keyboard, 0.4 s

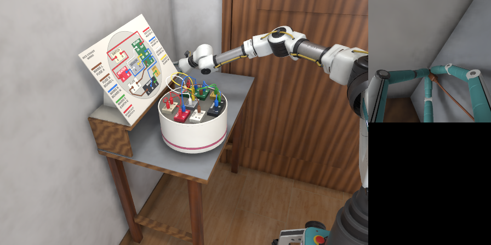R -159 776 1388, -76 58 29, 55 81 -21, 6, tips 0 -7 197, 10 3 198, -10 3 198. Base. Camera 1553, -4 61 79, 100 7 0

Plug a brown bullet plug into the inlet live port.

> d3 r15 s3 x6 index -1 1 1
